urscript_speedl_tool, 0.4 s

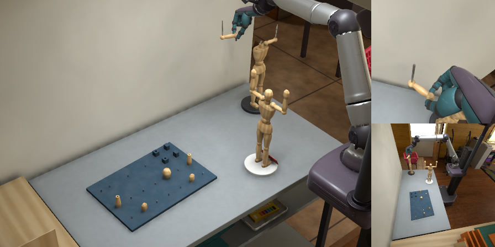R 200 1090 1990, -30 94 -15, -46 0 89, 7, tips 15 31 125, 15 61 126, 7 45 63, -10 42 56, -22 42 51. Base. Camera 1517, 0 61 79, 100 0 0

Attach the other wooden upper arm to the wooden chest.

speedl(in_tool([-0.229, 0.054, 0.015, 0.22, 0.03, -0.57]), a=5)
rq_move(255)
set_thumb([0.000, 0.000, 0.000])
set_index([0.000, 0.000, 0.000])
set_middle([0.000, 0.000, 0.000])
set_ring([0.000, 0.000, 0.000])
set_little([0.000, 0.000, 0.000])
set_base([0.000, 0.000, 0.000])
